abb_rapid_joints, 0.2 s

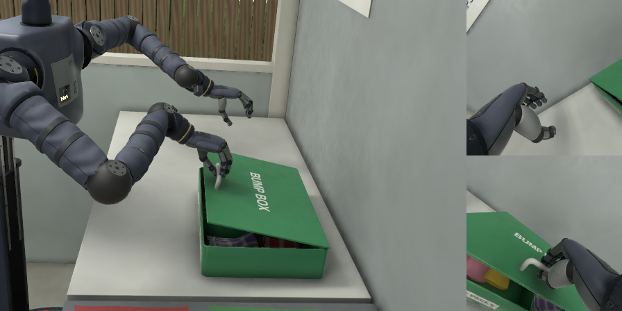R joints 60 17 -80 111 10 -84 72, 524 59 181, 30 7 -95, 92 23 31, 0, tips 15 38 123, 20 53 124, 4 53 124, -12 56 121, -27 54 109. L joints 30 88 -51 123 9 -52 90, 517 437 205, 41 14 -90, -85 -29 -43, 52, tips 15 -13 125, 21 -80 125, 4 -81 126, -12 -81 122, -27 -83 110. Torso joints 746. Base. Camera 746 -1334 832, -12 91 -39, 98 17 8
T_ROB_R: MoveAbsJ [59.7,16.6,-79.7,110.8,10.3,-84.2,72.3], vmax, fine, tool0;
T_ROB_R: g_MoveTo 0.0;
T_ROB_R: Set_thumb [15.4,38.5,123.4];
T_ROB_R: Set_index [19.9,53.4,124.4];
T_ROB_R: Set_middle [4.5,53.2,124.5];
T_ROB_R: Set_ring [-12.3,56.5,120.9];
T_ROB_R: Set_little [-27.1,53.6,108.7];
T_ROB_L: MoveAbsJ [29.9,88.1,-51.2,123.4,8.5,-52.0,90.1], vmax, fine, tool0;
T_ROB_L: g_MoveTo 52.1;
T_ROB_L: Set_thumb [14.6,-13.2,124.7];
T_ROB_L: Set_index [21.0,-80.1,125.3];
T_ROB_L: Set_middle [3.9,-80.5,125.6];
T_ROB_L: Set_ring [-12.4,-81.0,121.7];
T_ROB_L: Set_little [-27.3,-82.5,109.5];
Set_torso [746.2];
Set_base [0.0,0.0,0.0];

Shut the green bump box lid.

T_ROB_R: MoveAbsJ [57.8,17.0,-81.0,111.3,7.0,-83.6,73.9], vmax, fine, tool0;
T_ROB_R: Set_thumb [17.9,59.5,114.1];
T_ROB_R: Set_index [19.7,44.7,120.8];
T_ROB_R: Set_middle [4.7,47.3,121.4];
T_ROB_R: Set_ring [-11.5,52.7,119.3];
T_ROB_R: Set_little [-27.0,51.6,107.8];
T_ROB_L: MoveAbsJ [29.7,88.1,-51.3,123.3,8.7,-51.8,90.3], vmax, fine, tool0;
T_ROB_L: Set_thumb [14.7,-13.3,124.7];
T_ROB_L: Set_index [20.9,-80.3,125.3];
T_ROB_L: Set_middle [3.9,-80.6,125.5];
T_ROB_L: Set_ring [-12.3,-81.2,121.7];
T_ROB_L: Set_little [-27.1,-82.9,109.3];
